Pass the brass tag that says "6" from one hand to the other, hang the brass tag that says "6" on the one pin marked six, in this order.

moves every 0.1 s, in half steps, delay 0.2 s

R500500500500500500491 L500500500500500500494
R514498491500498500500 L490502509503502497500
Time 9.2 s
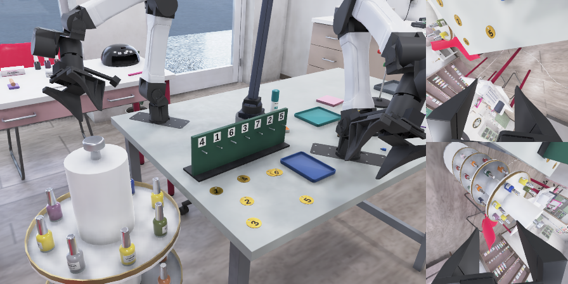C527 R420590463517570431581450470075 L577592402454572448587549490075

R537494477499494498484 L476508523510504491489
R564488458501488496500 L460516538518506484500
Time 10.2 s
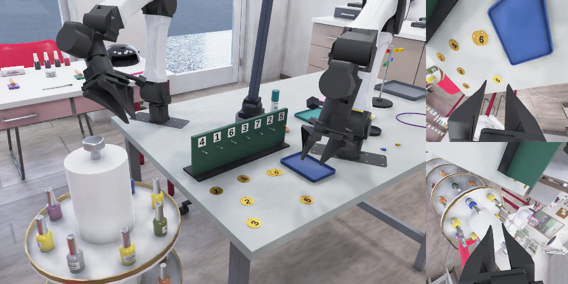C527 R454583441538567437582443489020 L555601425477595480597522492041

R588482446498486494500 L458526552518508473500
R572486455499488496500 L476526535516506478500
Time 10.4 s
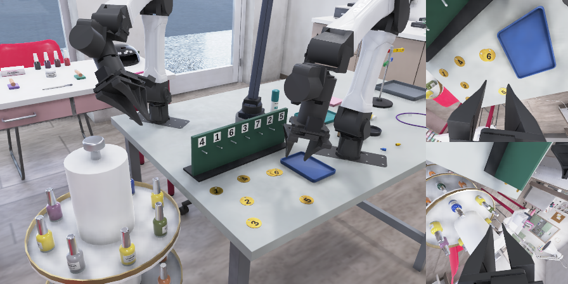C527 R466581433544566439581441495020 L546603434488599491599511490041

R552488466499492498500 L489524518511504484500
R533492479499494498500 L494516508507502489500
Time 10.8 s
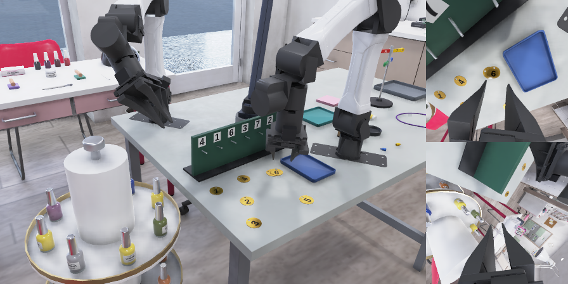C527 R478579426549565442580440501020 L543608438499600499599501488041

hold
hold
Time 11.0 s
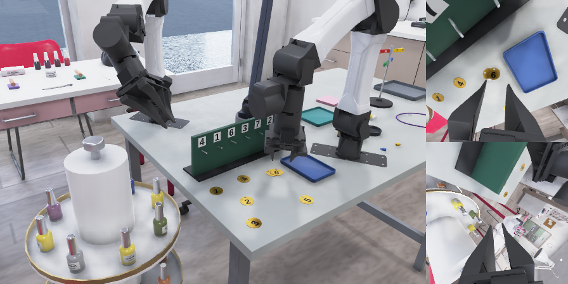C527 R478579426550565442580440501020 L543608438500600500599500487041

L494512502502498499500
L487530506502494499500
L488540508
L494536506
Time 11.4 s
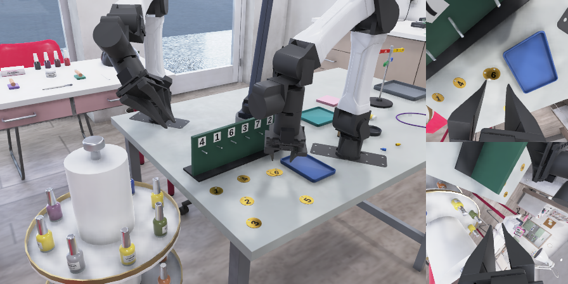C527 R478579426550565442580440501020 L542609438500600500599500488041

L499528503
L501522502
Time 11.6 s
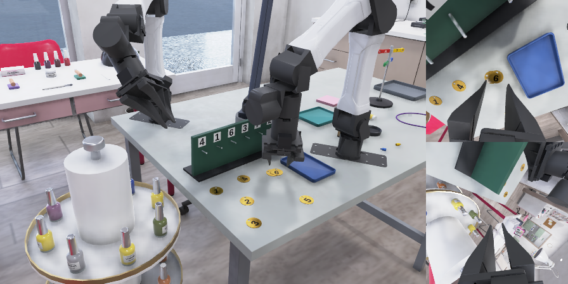C527 R478579426550565442580440501020 L541613439500600500600500490041

L503520501
L503520501
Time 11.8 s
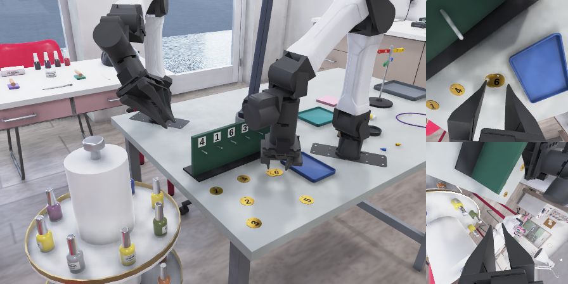C527 R478579426550565442580440501020 L541615439500600500600500490041

L501516504
hold
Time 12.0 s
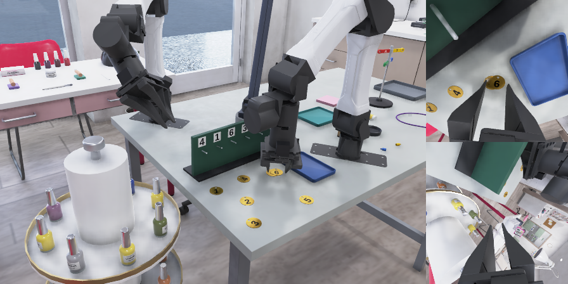C527 R478579426550565442580440501020 L541617439500600500600500490040

hold
L503512501501498497488
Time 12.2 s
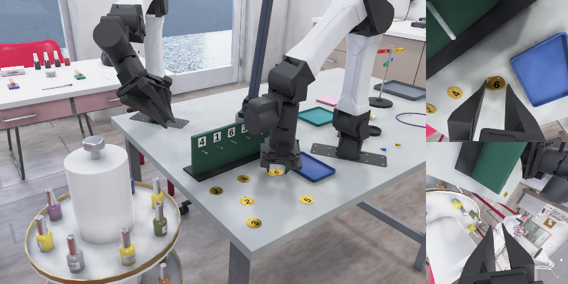C527 R478579426550565442580440501020 L541617439499600500600501490040

L503512503
hold
L503512503499500498496
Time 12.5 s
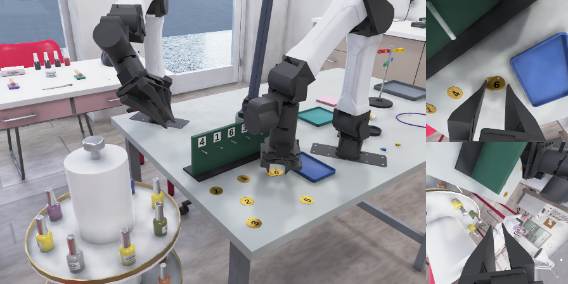C527 R478579426550565442580440501020 L541617439499600500600501491031

hold
L505512503
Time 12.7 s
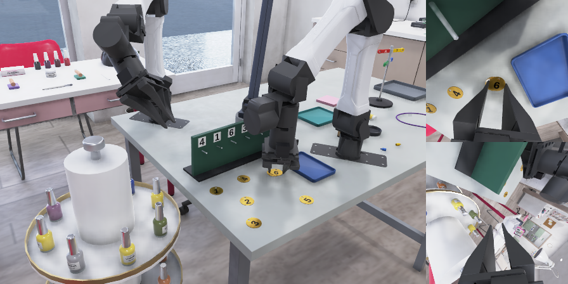C527 R478579426550565442580440501020 L541617439499600500600501491031

hold
hold
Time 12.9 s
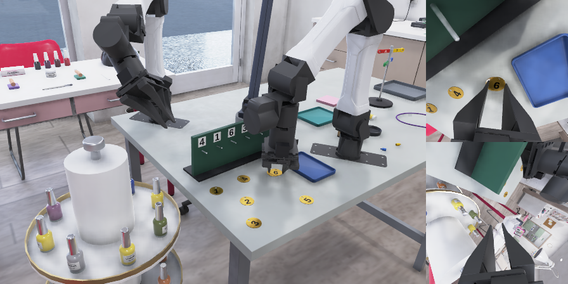C527 R478579426550565442580440501020 L540617439499600500600501491031

L505506503
L505500503
L507494502
R503498497 L504484499499502498500
R515494499500498500500 L499472496497512505500
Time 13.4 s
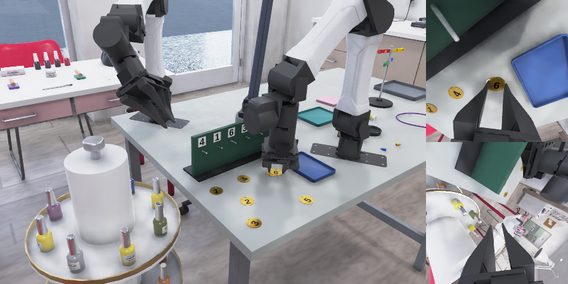C527 R478579426550565442580440501020 L541617440499600500600501491031

R530490503499496498500 L496462495494524513500
R556486509499492496500 L499448492487540519500
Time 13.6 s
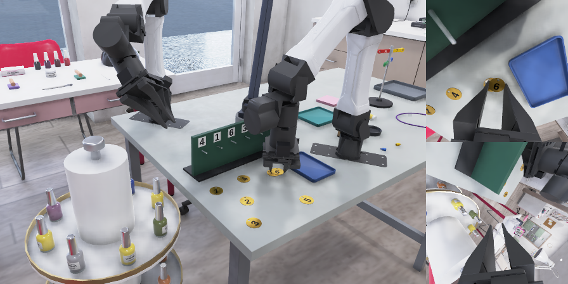C527 R478578426550564442580440501020 L542615440501600501599499490031

R576482513499490496500 L503438489480554521500
R587478516498488494500 L506432487471560522500
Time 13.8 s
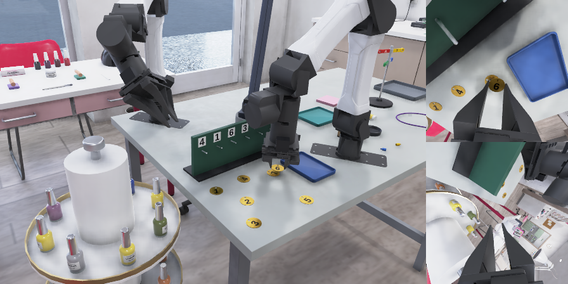C527 R482578426552564443579439503020 L541612440496600499598504480031

R589478515498488494500 L509434489467560521500
R588476513498488494500 L511436490464560520500
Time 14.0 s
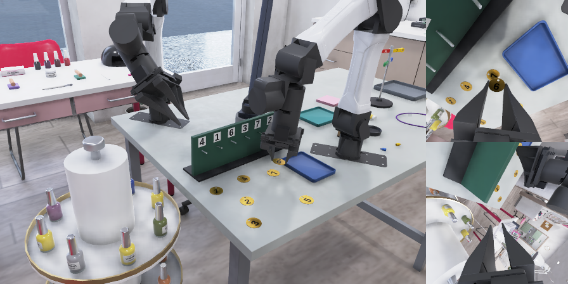C527 R488576427554563445578438505020 L542607438489599495594508466031

R588474513498486494500 L514442491464560518500
R587474516498486494500 L514442491464558518500
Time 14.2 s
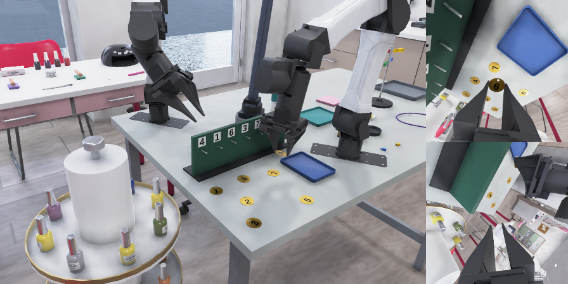C527 R499574430558562448576436509020 L542599437477596485581510442031

R590476517498488494500 L512440492464558518500
R588478517498488494500 L511438494464558520500
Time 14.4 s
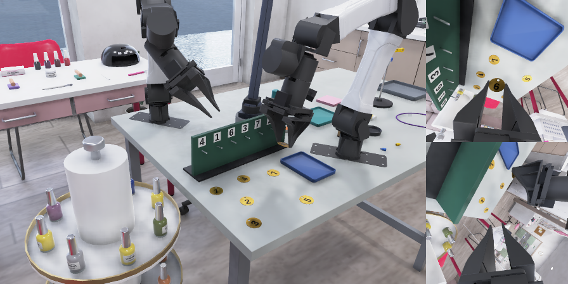C527 R508572431562561450574435513020 L544593436468592478567506426031

R587478516498488494500 L510438497464558520500
R582480513498490494500 L508444498468554517500
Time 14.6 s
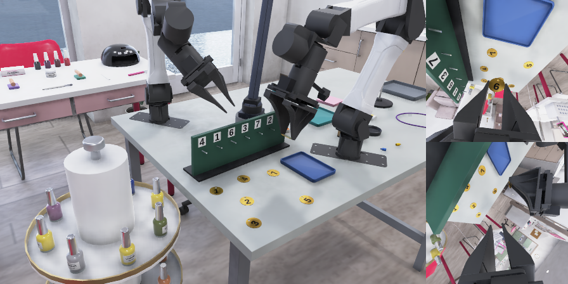C527 R516569433565559453572433517020 L545587435457587475551500414031

R577482510498492494500 L507452496471546514500
R563486507499494496500 L505460496477534512500
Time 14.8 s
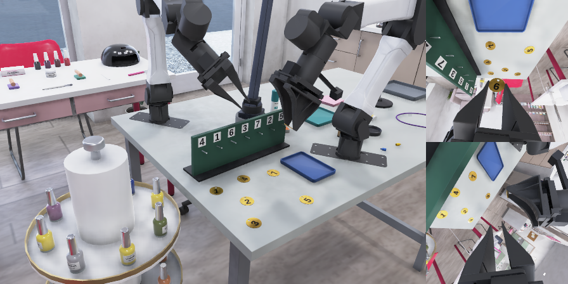C527 R523568434568558455571432519020 L545582435449582474537494407031

R550490505499496496500 L503466497482524510500
R530494501 L501478497490514508500
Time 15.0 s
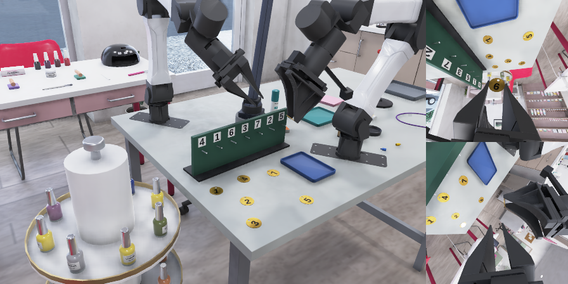C527 R530566436570556456569431522020 L546577435441577475522486403031

L501490497
hold
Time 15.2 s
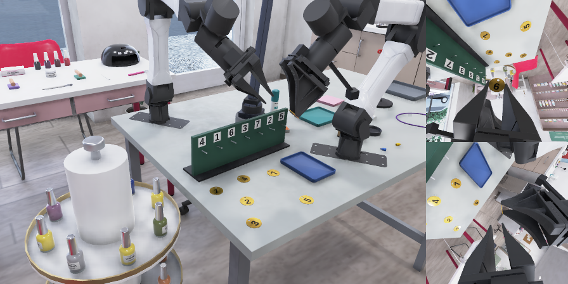C527 R535565436571556457568430523020 L547574434437573476514480403031

hold
R520500491503496495500
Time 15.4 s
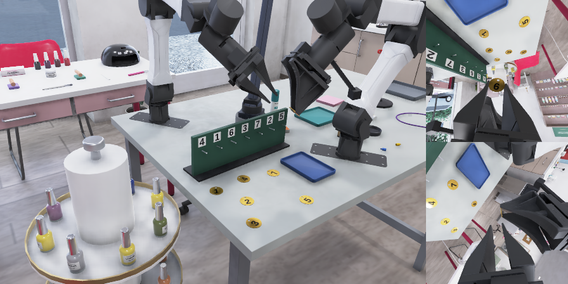C527 R537565437572555458568430523020 L547573434435572477512479403031

R535504486507494489500
R543512484507496489500
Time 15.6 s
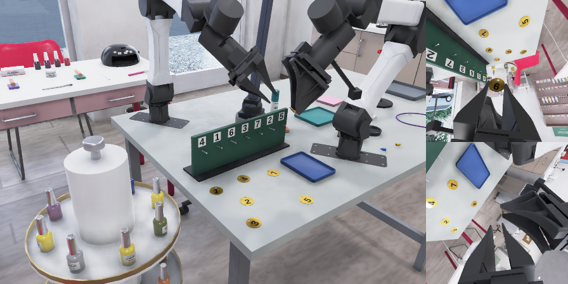C527 R537565437572555458567430523020 L547573434435572476512479403031

R542518488
R529512493503498497500
